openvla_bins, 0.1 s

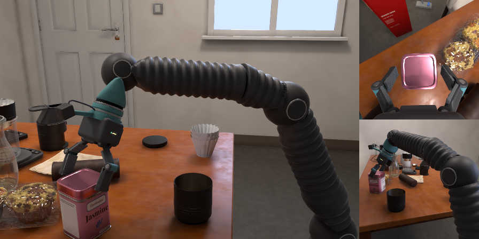R -190 124 665, -30 94 -13, -80 -18 57, 96. Camera 430, 0 -95 -31

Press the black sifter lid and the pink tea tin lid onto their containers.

129 118 127 126 131 129 255
